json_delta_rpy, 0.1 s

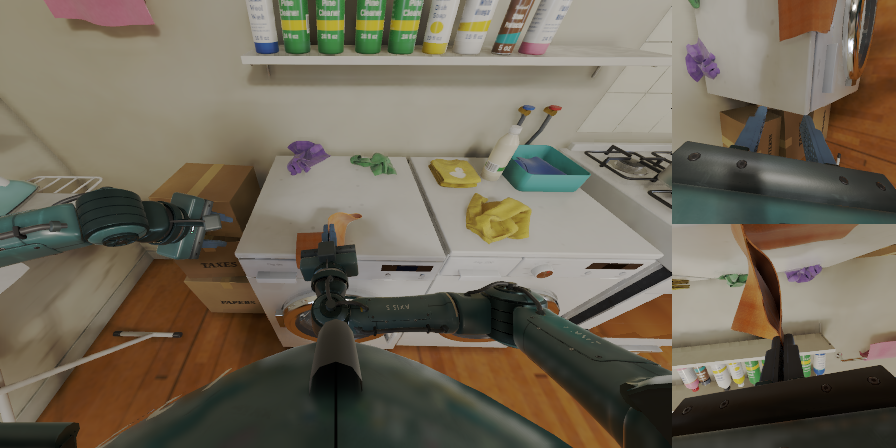R 472 16 976, 100 3 -5, -4 99 -13, 3. L 452 252 995, 61 -19 -77, -74 22 -64, 44. Base. Head 0 45. Camera 111 0 1358, 71 0 -71, 0 -100 0

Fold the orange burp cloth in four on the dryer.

{"right": {"position": {"x": -0.5, "y": 7.8, "z": -2.2}, "rotation": {"roll": -4.0, "pitch": 0.0, "yaw": 0.3}, "grip": 0.00}}
